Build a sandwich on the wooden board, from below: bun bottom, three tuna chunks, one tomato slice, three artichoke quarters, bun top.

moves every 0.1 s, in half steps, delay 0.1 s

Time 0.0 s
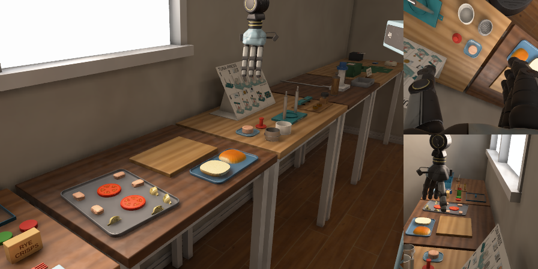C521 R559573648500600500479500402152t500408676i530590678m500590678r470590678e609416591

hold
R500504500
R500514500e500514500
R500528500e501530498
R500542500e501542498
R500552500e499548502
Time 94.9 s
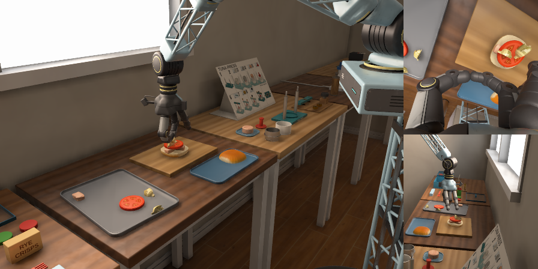C521 R473618547499600499530501596000t500487658i530620661m500508660r470622659e531470485

R478504426500520500500t500484501i500505496m500518500r500503497
R471506400500528500500e515524425
R465510381501534498500r500505496e518536411
R461518370501538498500e520542411
R462526373500538500500t500499499e520548418
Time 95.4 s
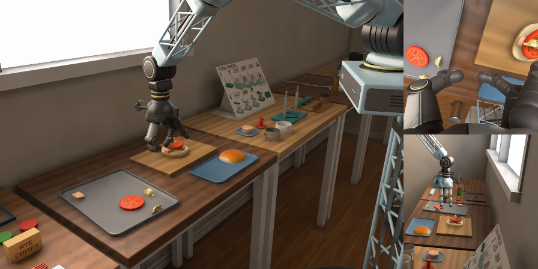C521 R466620524500600500551500586030t500472659i530625657m500526660r470623659e535477466

R465536387500534500500r500501499
R473544411500526500500
R481550442499518502500
R491544473
R498530495499502502500
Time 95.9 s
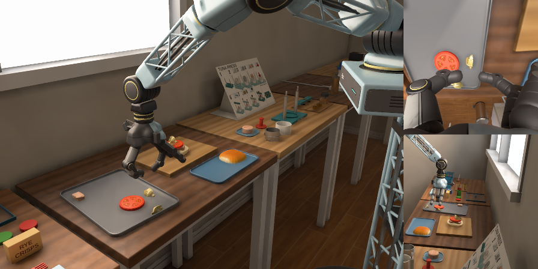C521 R458631500500600500571499571032t500471658i530625657m500526660r470625657e536490455

R500512500
hold
hold
hold
R501504503500490500500
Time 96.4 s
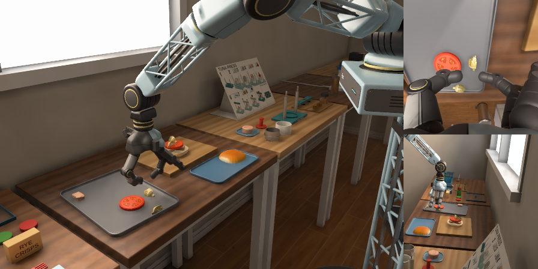C521 R458633500500600500571500571032t500471658i530625657m500526660r470625657e536490455

R503510503500478500500
R503516503500468500500e493508506
R506522502500464500500e493508508
R506530500500470500500e492510510
R504534501500480500500e490518509
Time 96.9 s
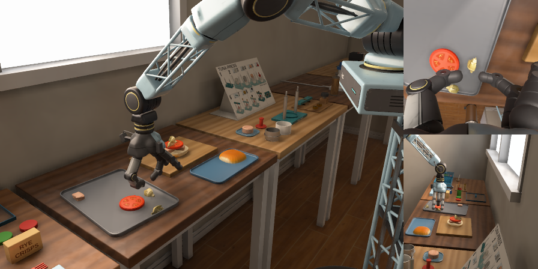C521 R459637500500600500552500585032t500471658i530625657m500526660r470625657e534492458

R500534504500490500500
R502532501
R501524498
R500518500
R499514502
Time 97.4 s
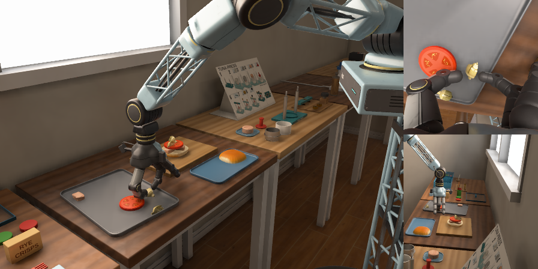C521 R459645501500600500546500589032t500471658i530625657m500526660r470625657e532497459

R500512500
Rm500501500
R502510501
hold
Rt500499502
Rt500501501m500500501
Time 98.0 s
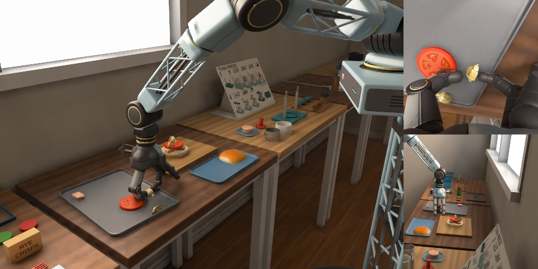C521 R459646501500600500546500589030t500472657i530625657m500526659r470625657e532497459

R502504501t500504501m500496501
R502500501t500504501
R503500503t500504501m500496501
R504500508t500503501m500495500
R504500508t500503500m500495500
R504500508t500503500m500495500
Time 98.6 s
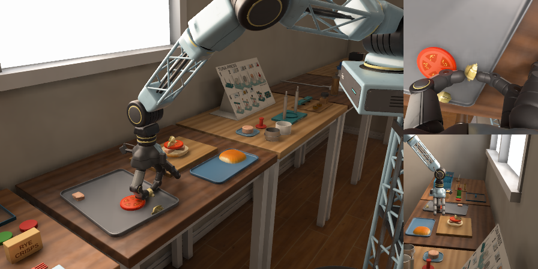C521 R460646502500600500546500589019t500477658i530625657m500519660r470625657e532496460

R504500508t500504500m500495500
R504500508t500504500m500495500
Rt500504500m500495500
Rt500504500m500495500
Rt500505499i500501499m500494499
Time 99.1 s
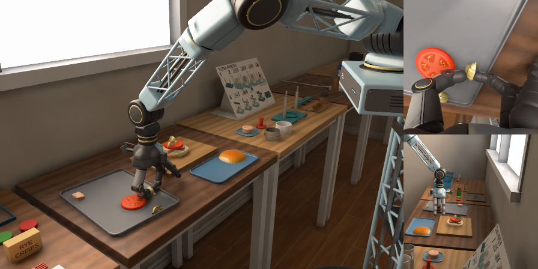C521 R460646503500600500546500589011t500480659i530624658m500514661r470625657e532496460

Rt500502498i500500499m500497498r500499501
Rt500503498i500497503m500496498r500496503
R502498501i500494505r500495504
R500492500i500495504r500495505
R501472503i500495504r500494505
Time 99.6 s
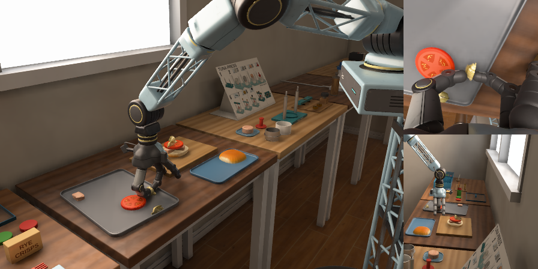C521 R461645503500600500546500589010t500480659i530619662m500513660r470620661e532495460

R501450509i500496503
R507420528500496500500e513442505
R516404555500492500500r500498501e515426516
R525410588500488500500e506424541
R532432616501486498500i500499501e496436563
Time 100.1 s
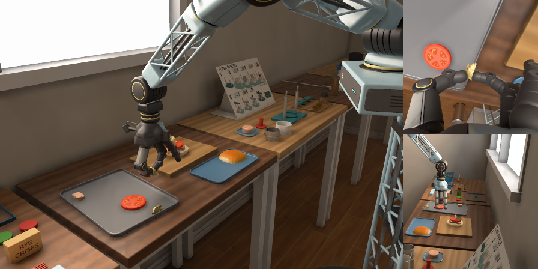C521 R464626514499600500542500591009t500481658i530615664m500513660r470614665e535479464

R536454633501484498500e487452576
R537470635499482497500e482464583
R539482636500482500500e480474589
R539496638500482500500e479486592
R539510638501482498500e477498596
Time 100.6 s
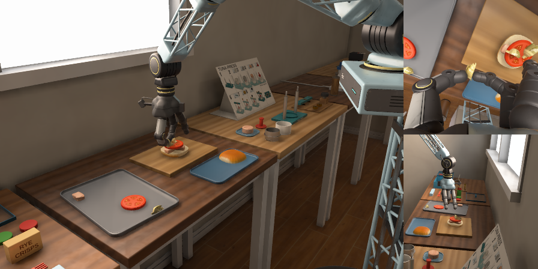C521 R474618549500600500527500596009t500481658i530615665m500513660r470615665e531470487

R537520635501484498500e475510597
R532538614501486498500
R525550588500490500500
R514552550502494501500
R507544522
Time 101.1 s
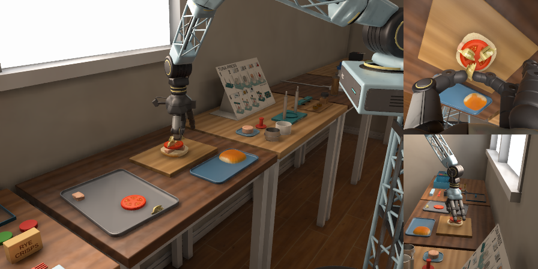C521 R481628576501600499515500599009t500481658i530615665m500513660r470615665e525476508

R501528503
R500514500
hold
hold
hold
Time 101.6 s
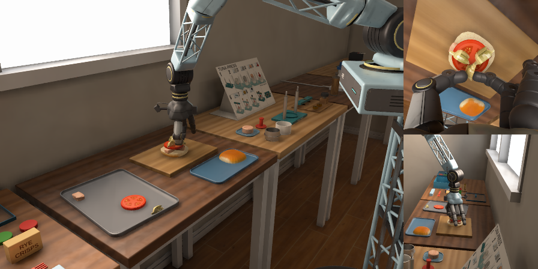C521 R481632576500600500515500599008t500481658i530615665m500513660r470615665e524478510

R501502498500484500500
R501502498500470500500e501496509
R500504500500468500500
R499504497500472500500
R501504498500480500500
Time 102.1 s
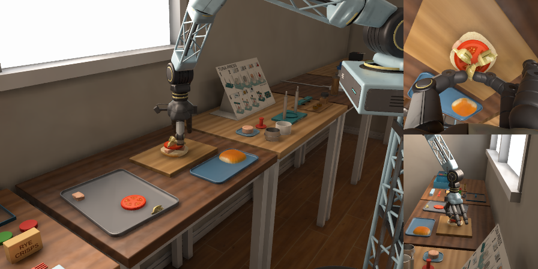C521 R481632576500600500494500600008t500481658i530615665m500513660r470615665e524477512

R500506500
hold
hold
hold
Rt500501500
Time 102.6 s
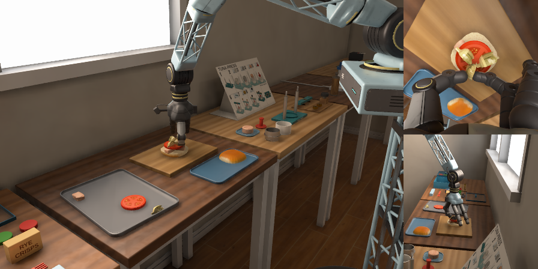C521 R481632576500600500490500600008t500482657i530615665m500513660r470615665e524476513

R501504498t500499500i500502498m500501499r500502499
Rt500494500i500507494m500508500r500507495
Rt500490501i500510492m500513500r500509493
Rt500490501m500512500r500507494
Rt500494500
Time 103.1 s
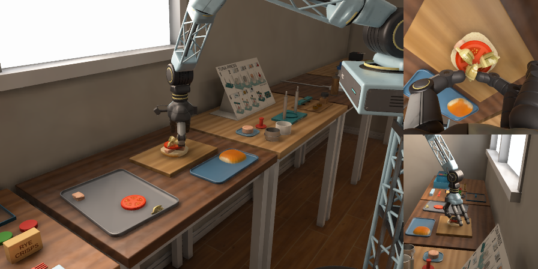C521 R481633576500600500490500600027t500474658i530624658m500524660r470623659e524477513

Rm500503500
hold
hold
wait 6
R500496500
R500490500
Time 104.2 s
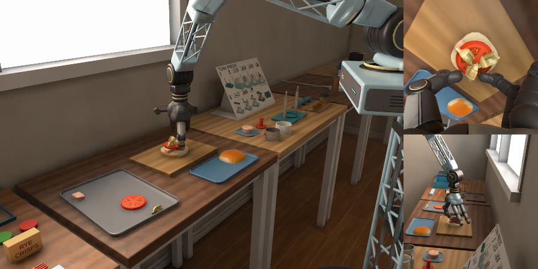C521 R481633576500600500491500600032t500471658i530625657m500527660r470624657e524477512

R500480500
R500472500
R500468500
R502470501
R502478501
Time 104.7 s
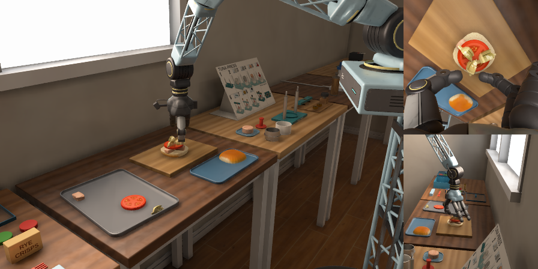C521 R481626576500600500490500600032t500471658i530625657m500527660r470624657e526472511

R500486500e503494492
R500494500e500500494
Re499502497
R500500500
hold
Rt500500501
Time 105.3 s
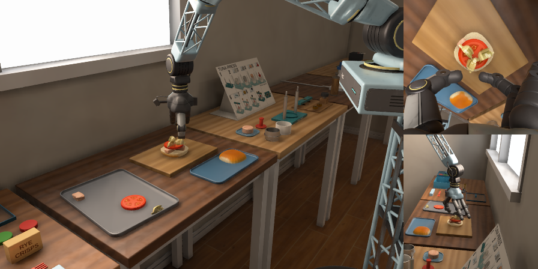C521 R481624576500600500491500600032t500471658i530625657m500527660r470624657e527471510

Rt500493508i500495504m500506507r500496504
Rt500476517i500487510m500527517r500485511
Rt500453520i500475517m500549519r500473518
Rt500448512i500474516m500554511r500473517
Ri500478512m500538502r500480511
Rt500480498m500517498r500489505
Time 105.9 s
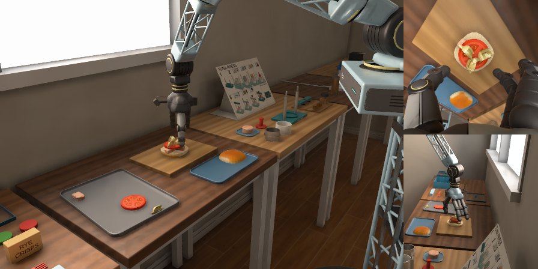C521 R481624576500600500490500600133t500424679i530599674m500580680r470599675e527471510

Rt500489497i500494502m500505498
hold
R500498500t500498498i500498500m500500499r500498500
R506484500500502500500t500505500i500495500m500496500r500495500
R520470499500508500500t500509500i500492500m500492500r500492500
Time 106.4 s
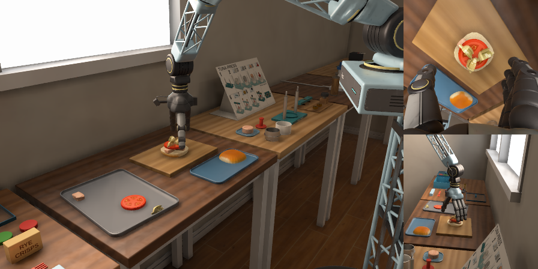C521 R482624576500600500491500600152t500410676i530589678m500589678r470590678e527470510

R556466497500526500500t500510500i500490500m500490500r500490500
R594470494500546500500t500510500i500490500m500490500r500489500e526450482
R622482494498560499500t500508500i500490500m500490500r500489500e527450484
R636494490498566499500t500506500i500489500m500489500r500489500e526456493
R639508492498568499500t500505499i500489499m500489499r500489499e521466506
